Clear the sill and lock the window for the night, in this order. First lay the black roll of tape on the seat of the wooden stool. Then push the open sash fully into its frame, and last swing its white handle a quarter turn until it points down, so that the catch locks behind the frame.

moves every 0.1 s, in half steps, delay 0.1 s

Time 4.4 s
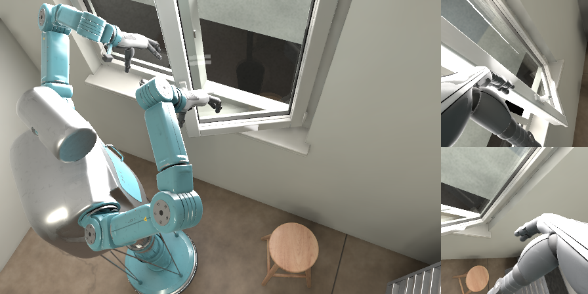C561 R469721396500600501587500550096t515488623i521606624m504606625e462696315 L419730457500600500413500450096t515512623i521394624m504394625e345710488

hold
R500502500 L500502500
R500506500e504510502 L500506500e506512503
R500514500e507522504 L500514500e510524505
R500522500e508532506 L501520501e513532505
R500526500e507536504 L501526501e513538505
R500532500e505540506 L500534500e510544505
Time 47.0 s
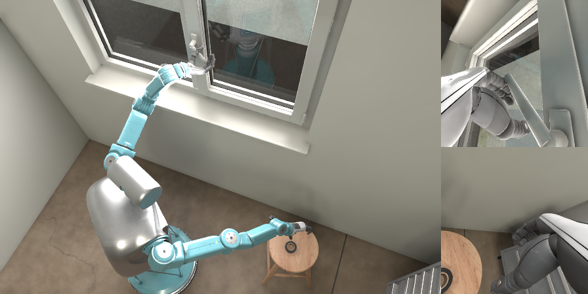C561 R577971374518597482593489534077t515501625i521593625m504592626e485897347 L465793524547480586443419512040t515481624i521426626m504426625e390837492

L457528524516498546500
L457524524516498546500
L454520524517498544500
L451518524517498544500
L450514525517498544500i506498500
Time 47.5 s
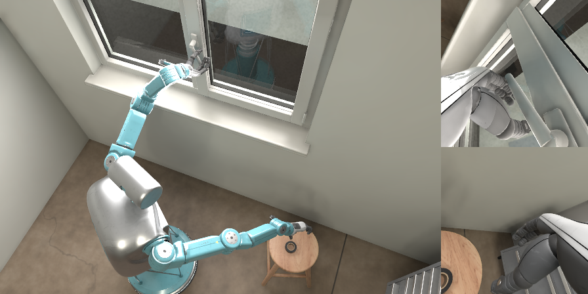C561 R577971374518597482593489534077t515501625i521593625m504592626e485897347 L461797526553485583473404499040t515481624i521426625m504426625e388834491

L450510525516498543500
L453508523513498534500e477486502
Re500500500 L457504521508498526500e477486502
L463502519505498517500
hold
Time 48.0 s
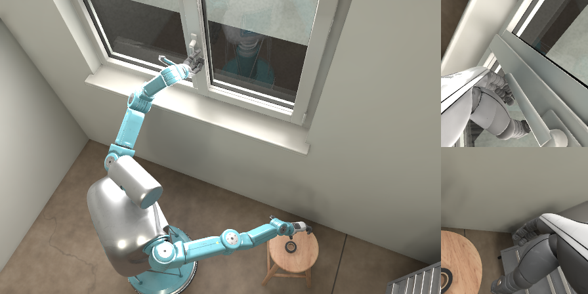C561 R577971374518597482593489534077t515501625i521593625m504592626e485897347 L458799527556490582497401490040t515481624i521426625m504426625e386831491

hold
L477500513t500504500i506495500m500496500
L488500508t500509501i507488500m500491500
L500500503t500514500i507480499m500486500
L509502497t500512500i507480498
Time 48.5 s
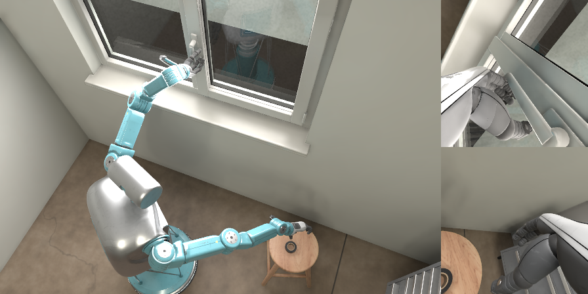C561 R577971374518597482593489534077t515501625i521593625m504592626e485897347 L458799527555490583498401489050t515486625i523422626m504420626e388830489

L508504485i505482498
L498502469i502490498e494490497
L483498441i499495500m500499500e476480498
L470498421i494506501e463470496
Re500500500 L466500414500500500500i493509502e459462492
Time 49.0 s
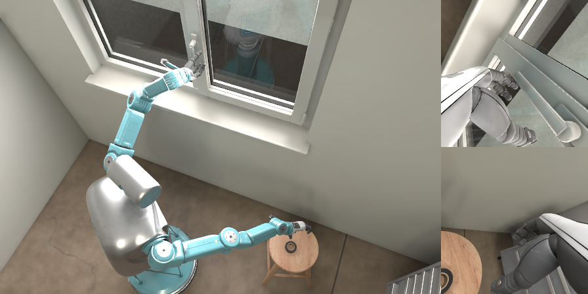C561 R577970374518596481593489534077t515501625i521593625m504592626e486897346 L457799518555491583501401489075t515496624i528401624m504411625e385826488

L467500418i494509501e461460487
L474500437e469464485
Re502500496 L482502457e479474487
L494502479e489486491
Re502500496
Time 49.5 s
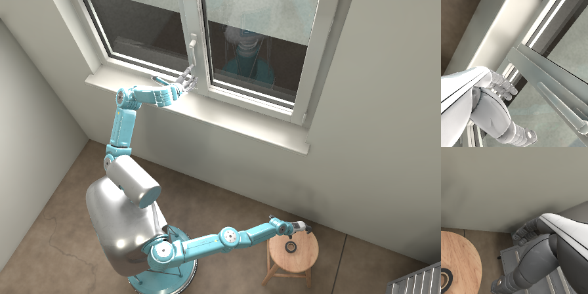C561 R577970374518597481593489534077t515501625i521593625m504592626e485897347 L451800501555490583500401488070t515496624i521410625m504411625e379819485

hold
L499498501
hold
hold
hold
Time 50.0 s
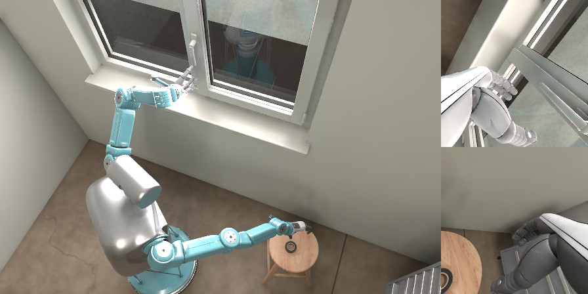C561 R577970374518597481593489534077t515501625i521593625m504592626e485897347 L451799501555491583501401489070t515496624i521410625m504411625e378819485

hold
hold
hold
hold
hold
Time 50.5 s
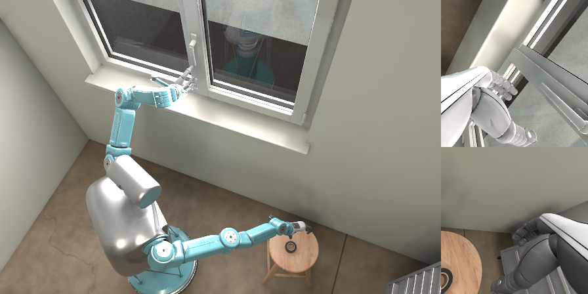C561 R577970374518597481593489534077t515501625i521593625m504592626e485897347 L451799501555491583501401489070t515496624i521410625m504411625e378819485

done
